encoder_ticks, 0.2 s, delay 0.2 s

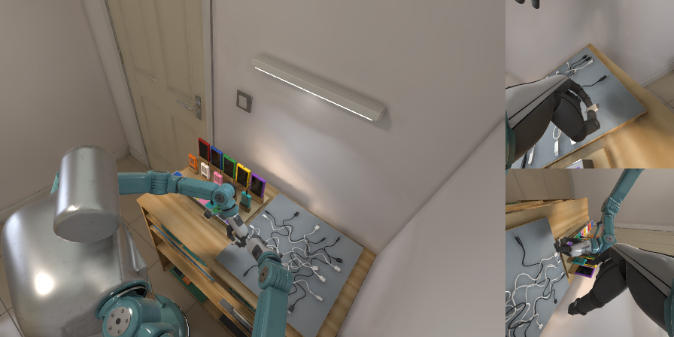R joints 123 79 -110 121 119 -38 -89, 498 -245 1043, 72 14 -68, -20 98 -1, 63, tips 15 -5 124, 15 103 125, 7 43 74. L joints 68 5 -63 75 71 -67 -14, 489 -98 855, -16 -5 -99, -27 96 0, 0, tips 17 -35 106, 20 -56 108, 6 -45 63. Torso joints 260. Base. Camera 134 -504 1843, 49 50 -71, 77 -63 9
3448,2951,801,3419,3398,1620,1033,63,15,-5,124,15,103,125,7,43,74,2816,2104,1327,2904,2853,1281,1885,0,17,-35,106,20,-56,108,6,-45,63,260,0,0,2048

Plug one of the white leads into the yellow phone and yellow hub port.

3448,2951,801,3419,3398,1620,1032,50,15,4,124,15,94,125,7,44,74,2871,2101,1378,2883,2954,1218,1963,0,19,-43,102,21,-46,103,6,-45,63,260,0,0,2048
